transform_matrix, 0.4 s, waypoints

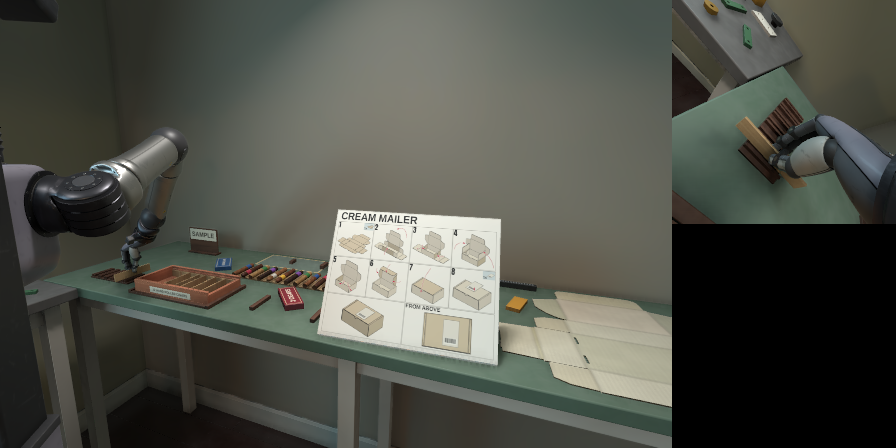R 529 -18 39, 0 0 -100, 50 87 0, 0, tips 12 33 104, 19 46 105, 5 45 105, -8 34 50. Base. Camera -627 -513 411, 97 -14 -20, -14 -99 1
matrix: -0.865 0.502 0.001 0.529 0.502 0.865 0.004 -0.018 0.001 0.004 -1.000 0.039; gripper: 0.000; thumb: 0.012 0.033 0.104; index: 0.019 0.046 0.105; middle: 0.005 0.045 0.105; ring: -0.008 0.034 0.050
base: 0.000 0.000 0.000

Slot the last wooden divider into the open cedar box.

matrix: -0.865 0.502 0.002 0.507 0.502 0.865 0.003 -0.061 0.000 0.003 -1.000 0.086; thumb: 0.014 0.043 0.100; index: 0.019 0.042 0.104; middle: 0.005 0.041 0.103; ring: -0.008 0.035 0.048
